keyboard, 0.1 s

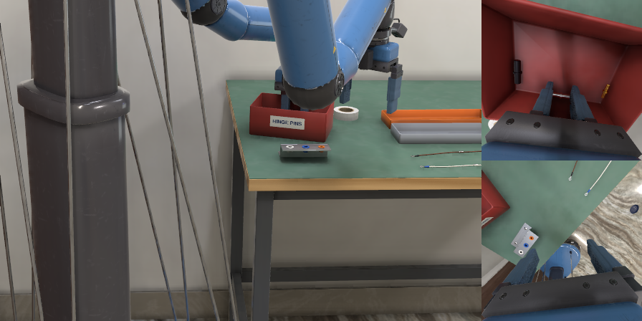R 268 463 1552, 2 100 3, 82 1 -57, 94. L 145 597 1842, 0 100 0, -97 0 25, 34. Camera 1416, 1 36 93, 100 -3 0

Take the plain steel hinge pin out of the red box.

L> r11 s1 x34
